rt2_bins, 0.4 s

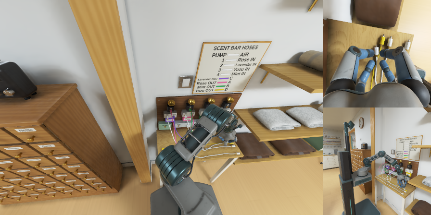R 445 -405 45, 4 -34 -94, -80 55 -23, 28, tips 0 -23 157, 22 0 158, 0 23 158, -23 0 158. Base. Camera 24 154 810, 75 -8 -66, -11 -99 0

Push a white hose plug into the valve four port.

0 131 108 122 120 127 130 210 128 128 128 128 128 128 128 128 128 128 128 128 128 128 128
